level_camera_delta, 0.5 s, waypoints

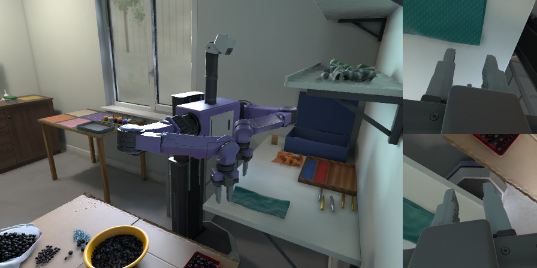R 95 539 801, 1 100 0, -96 1 -27, 33. L 192 545 1032, 0 100 0, -87 0 49, 36. Base. Camera 651, 1 33 94, 100 -2 0

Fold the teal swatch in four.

R500500500 L487532482499497497501 B500500500
